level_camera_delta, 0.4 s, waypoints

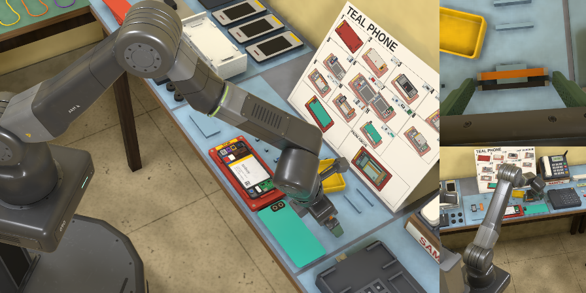R 228 1066 721, 37 90 22, 51 0 -86, 110. Base. Camera 1087, 0 76 65, 100 0 0

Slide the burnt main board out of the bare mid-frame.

R501500501 B500500500
